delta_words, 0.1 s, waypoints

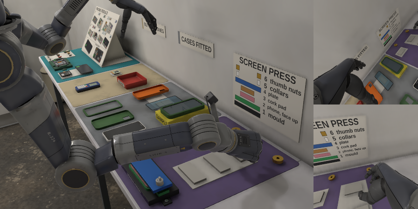R 195 545 792, 5 76 65, 100 -2 -5, 27, tips 15 18 124, 15 76 125, 6 43 74, -10 40 66, -22 39 59. L -94 298 1210, 0 100 -1, -99 0 -14, 96, tips 15 12 123, 21 -106 124, 4 -106 125, -13 -107 122, -28 -104 102. Base. Camera 610, -4 44 90, 100 9 0

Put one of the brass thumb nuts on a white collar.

R right 72 down 9 near 10 tipaway 3 cw 8 open 1t500500500m500501500r500500500l501500500 L away 1 B500500500
